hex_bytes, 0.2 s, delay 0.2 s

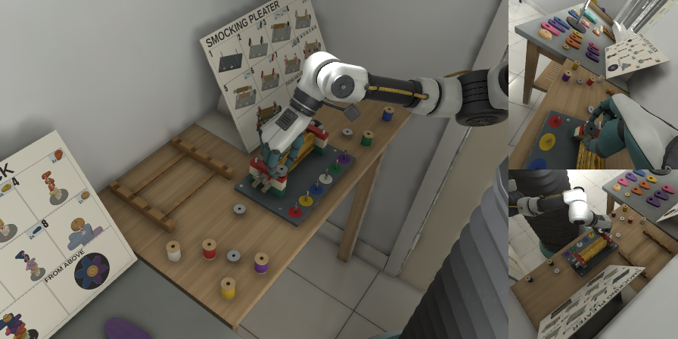R 82 691 686, 0 100 0, -79 0 -61, 18, tips 11 24 125, 19 67 125, 7 45 70, -10 41 62, -21 40 56. Base. Camera 789, 2 71 70, 100 -3 0

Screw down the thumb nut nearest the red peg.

800800800800800800FFF84885C7F67CF7AB7E9800800800800800800800800800800800800
